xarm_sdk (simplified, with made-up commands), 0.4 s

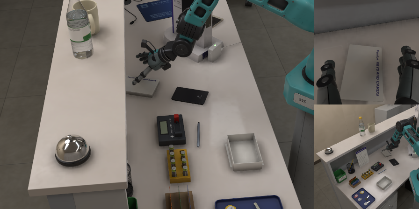R 310 -595 833, 32 -72 -62, -85 -50 14, 106, tips 0 -64 122, 19 63 123, 0 63 123, -19 63 123. Camera 1356 502 1894, -56 -54 -63, -66 75 -5
arm.set_servo_cartesian([310.3, -594.8, 833.4, 167.6, -50.7, -49.7])
arm.set_gripper_position(850)
arm.move_thumb(0.0, -64.2, 121.8)
arm.move_index(19.3, 63.1, 123.3)
arm.move_middle(0.0, 62.9, 122.9)
arm.move_ring(-19.3, 63.0, 122.9)

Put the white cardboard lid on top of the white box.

arm.set_servo_cartesian([312.4, -597.3, 810.1, 167.4, -50.6, -49.5])
arm.move_thumb(0.0, -63.7, 121.9)
arm.move_index(19.3, 62.6, 123.4)
arm.move_middle(0.0, 62.3, 123.0)
arm.move_ring(-19.3, 62.4, 123.0)
